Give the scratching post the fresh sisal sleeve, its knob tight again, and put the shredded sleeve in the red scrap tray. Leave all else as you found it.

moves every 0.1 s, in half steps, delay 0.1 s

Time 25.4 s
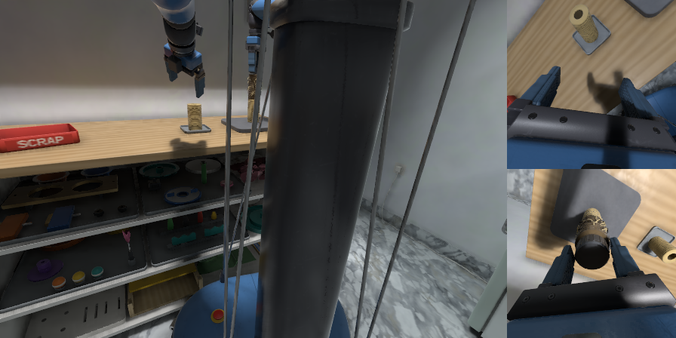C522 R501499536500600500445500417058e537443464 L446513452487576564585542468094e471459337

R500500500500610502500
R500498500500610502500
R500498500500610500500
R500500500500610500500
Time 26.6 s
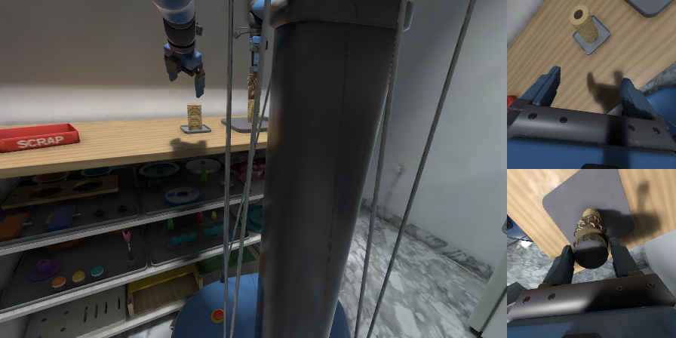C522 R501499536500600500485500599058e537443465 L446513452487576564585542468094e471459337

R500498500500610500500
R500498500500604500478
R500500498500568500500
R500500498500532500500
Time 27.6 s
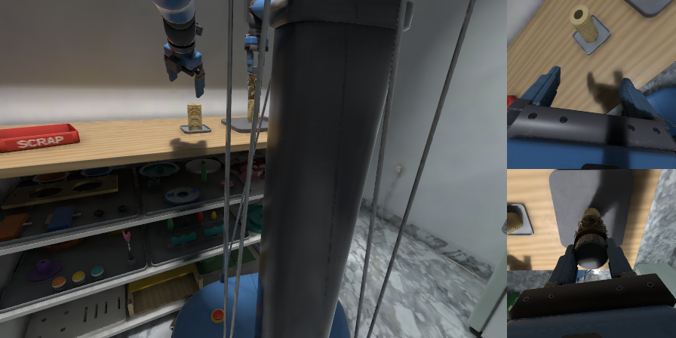C522 R501499536500600500580500560046e537443464 L446513452487576564585542468094e471459337

R502498502500408500500
R502498502500392500500
R500498502500390500500
R500498502500388500500
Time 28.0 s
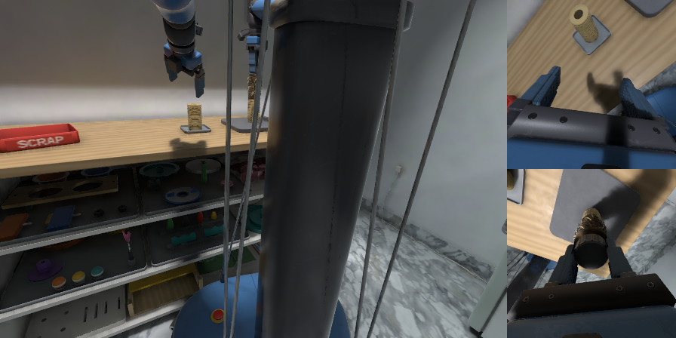C522 R501499536500600500537500593046e537443465 L446513452487576564585542468094e471459337

R500498502500388500500
R502498500500390500500
R502498500500390500500
R502498500500390500500
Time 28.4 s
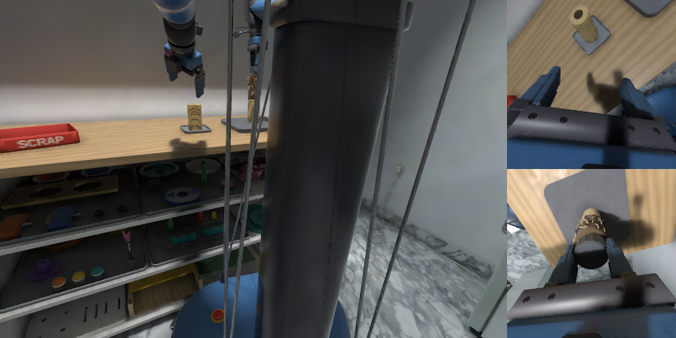C522 R501499536500600500455500589046e537443465 L446513452487576564585542468094e471459337

R500498500502390500500
R500498500500390500500
R500498500500390500500
R502498500502390500500
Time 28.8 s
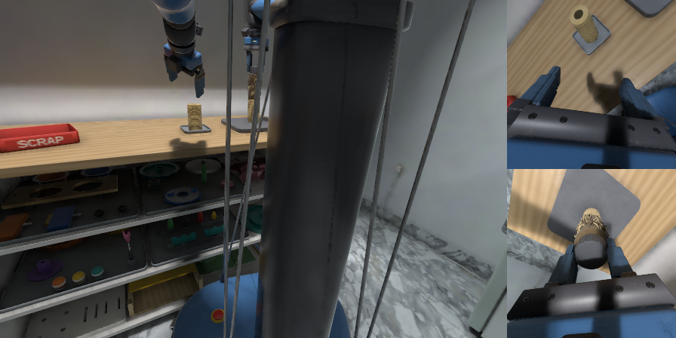C522 R501499536500600500403500526046e536443465 L446513452487576564585542468094e471459337

R502498500500390500500
R502498500500390500500
R502498500500390500500
R502498500500390500500
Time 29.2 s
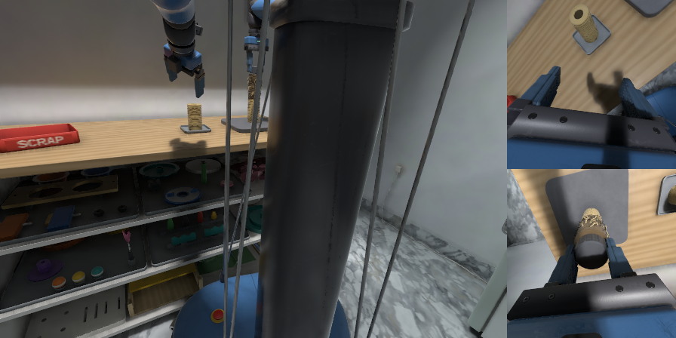C522 R501499536500600500416500446046e536443465 L446513452487576564585542468094e471459337

R502498500500390500500
R502498500500390500500
R502498500500390500500
R502498500500390500500
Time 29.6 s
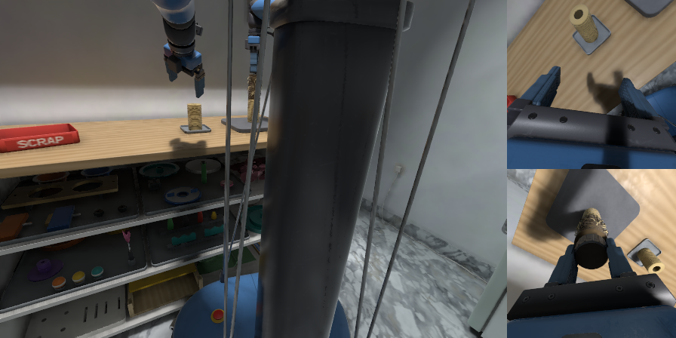C522 R501499536500600500474500403046e536443465 L446513452487576564585542468094e471459337

R502498500500390500500
R502498500500390500500
R502498502500390500500
R502498502500390500500
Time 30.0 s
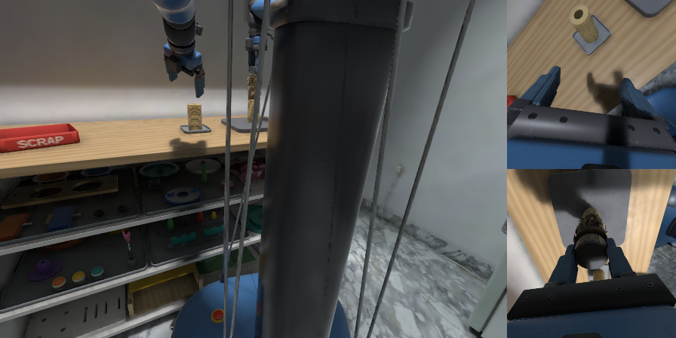C522 R501499536500600500555500416046e536443464 L446513452487576564585542468094e471459337

R502498502500392500500
R502498502500392500500
R502498502500396500512
R502498502500430500500
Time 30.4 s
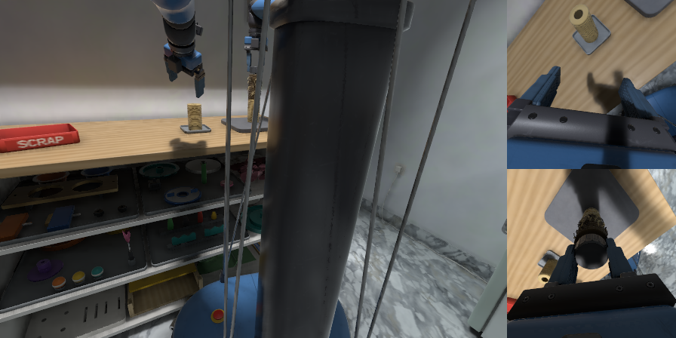C522 R501499536500600500600500494046e536443465 L446513452487576564585542468094e471459337

R502498502500468500500
R502498502500490500500
hold
hold
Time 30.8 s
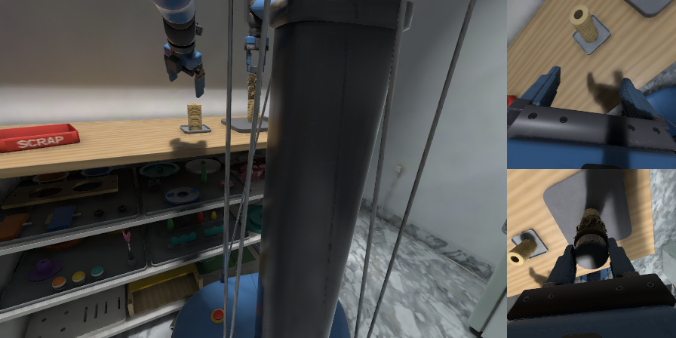C522 R501499536500600500596500528050e537443465 L446513452487576564585542468094e471459337

hold
hold
hold
hold
R500500500500544500500
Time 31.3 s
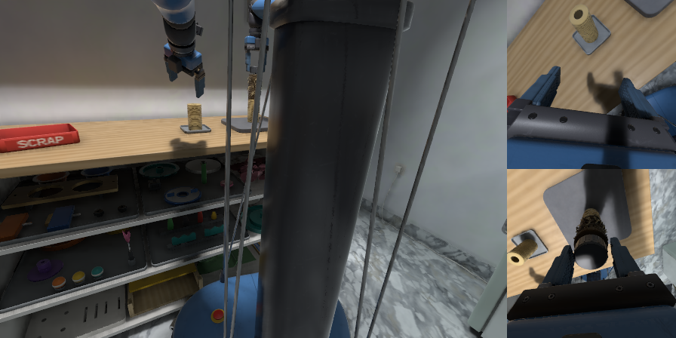C522 R501499536500600500596500528058e537443465 L446513452487576564585542468094e471459337

R500500500500590500500
R500500500500604500500
R500500498500604500500
R500500498500606500500
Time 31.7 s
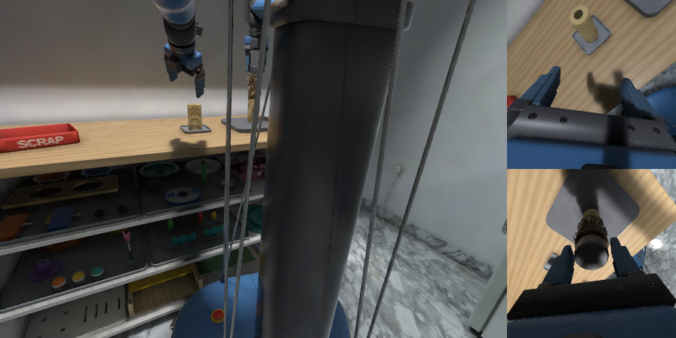C522 R501499536500600500597500475058e536443465 L446513452487576564585542468094e471459337

R500500500500606500500
R500498500500606500500
R500498500500606500500
R500500500500604500500
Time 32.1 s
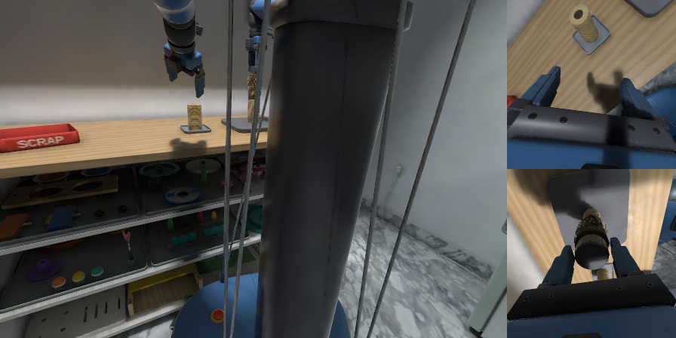C522 R501499536500600500540500408058e537443465 L446513452487576564585542468094e471459337

R500500500500604500500
R500500500500606500500
R500500500500598500477
R500498498500564500500
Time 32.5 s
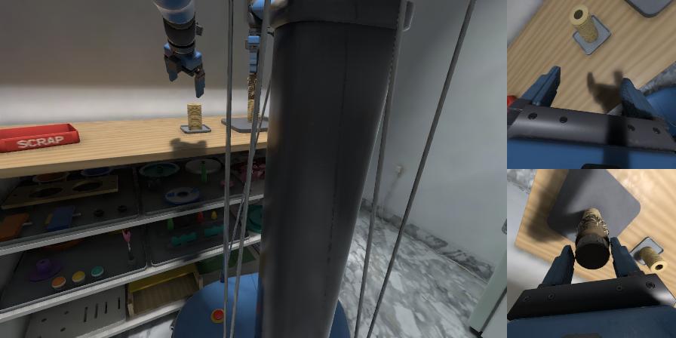C522 R501499536500600500471500404058e537443465 L446513452487576564585542468094e471459337

R500498498500526500500
R500500500500506500500
hold
hold
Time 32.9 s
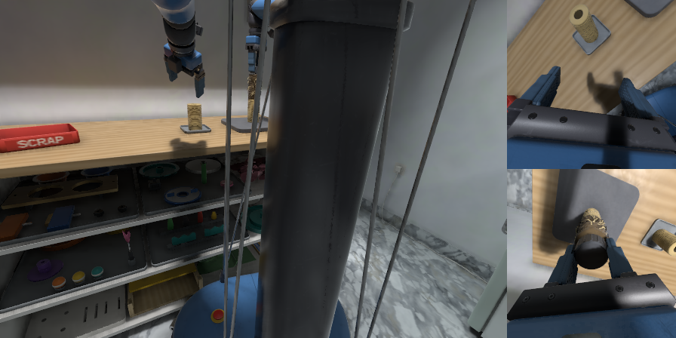C522 R501499536500600500444500417047e536443465 L446513452487576564585542468094e471459337

R500500502500500500500
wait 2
R502500502500454500500
R502500502500410500500
R500500502500394500500
R500500502500392500500
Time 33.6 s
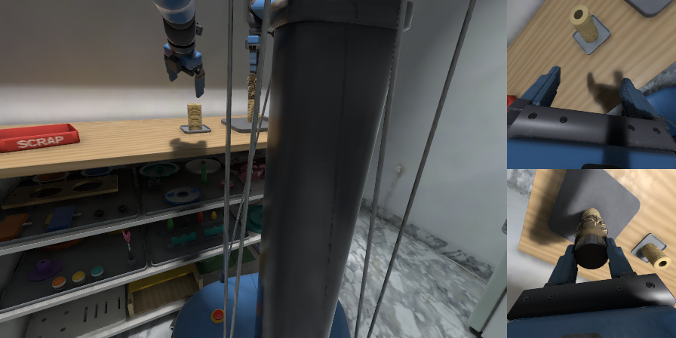C522 R501499536500600500465500406047e537443465 L446513452487576564585542468094e471459337

R500500500500392500500
R500500500500392500500
R500498500500392500500
R500498500500394500500
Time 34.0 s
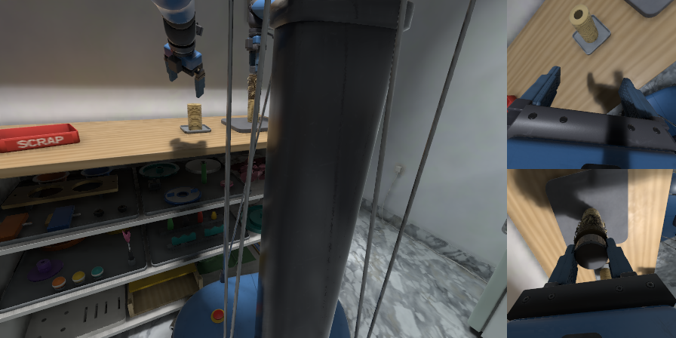C522 R501499536500600500553500415047e536443465 L446513452487576564585542468094e471459337

R502498500500394500500
R502496500500392500500
R500496500500392500500
R500496500500402500500
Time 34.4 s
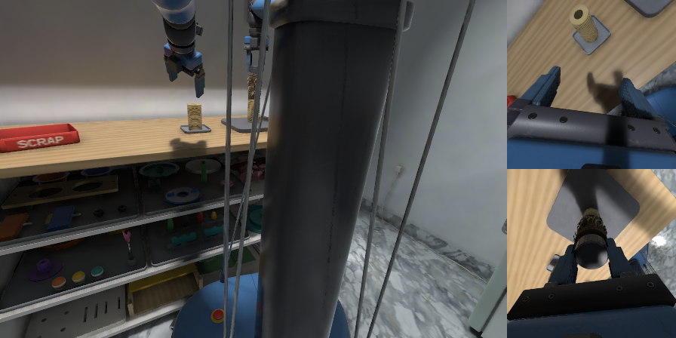C522 R501498536500600500598500481047e537443465 L446513452487576564585542468094e471459337

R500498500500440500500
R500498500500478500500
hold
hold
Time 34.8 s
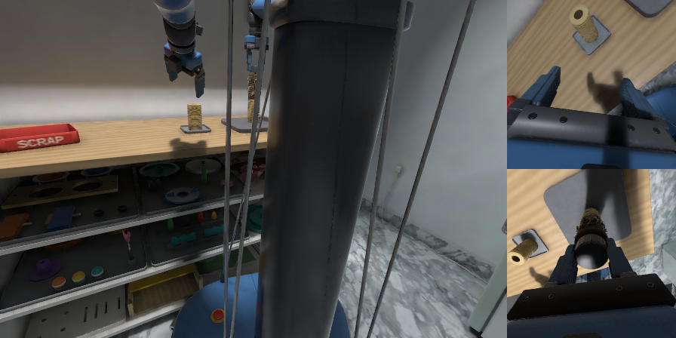C522 R501498536500600500596500528047e536443465 L446513452487576564585542468094e471459337

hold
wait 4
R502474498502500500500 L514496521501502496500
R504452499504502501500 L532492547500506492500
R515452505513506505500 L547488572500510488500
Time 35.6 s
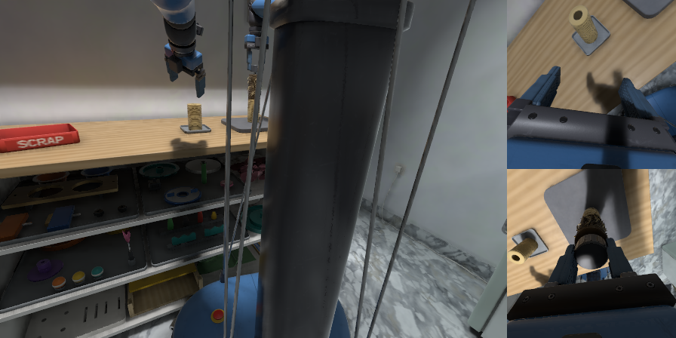C522 R501496536500600501596500528047e537443464 L447512454488576564585541468094e469460338

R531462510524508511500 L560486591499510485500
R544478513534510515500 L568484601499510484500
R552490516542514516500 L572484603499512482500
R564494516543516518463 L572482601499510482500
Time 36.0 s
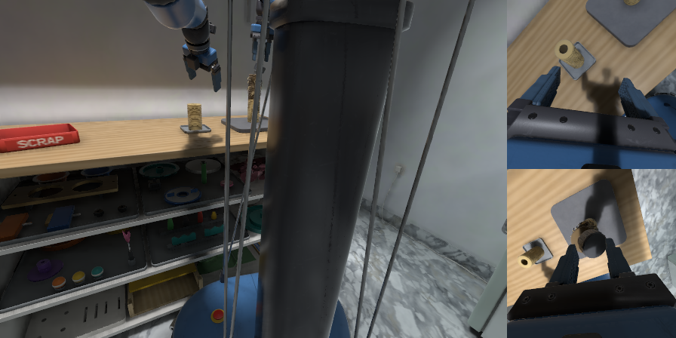C522 R505487537494599514597502524044e543451457 L457510470499577564586533462094e462467355

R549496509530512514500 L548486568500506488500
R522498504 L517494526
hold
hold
